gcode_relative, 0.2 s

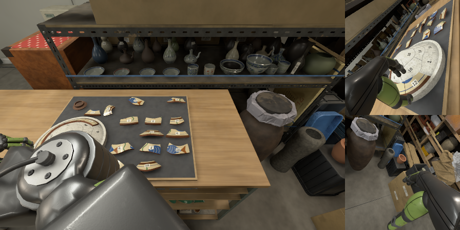R 331 -353 363, 0 0 -100, 100 0 0, 96, tips 15 -12 123, 21 106 124, 4 106 125, -13 107 122, -28 104 102. L -133 658 88, 36 6 -93, -93 11 -36, 52, tips 15 -13 124, 24 -81 126, 6 -80 125, -10 -40 66, -21 -39 59. Base. Head 46 46. Camera 73 58 592, 49 50 -72, 71 -70 0

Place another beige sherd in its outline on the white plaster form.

T2 G91 G1 X1.4 Y-1.2 Z6.2 A-0.4 B0.3 C-1.5 S54.5
T2 M100 (thumb) 0.1 2.3 0.0
T2 M100 (index) 0.0 -1.2 -1.0
T2 M100 (middle) -0.1 -2.1 0.3
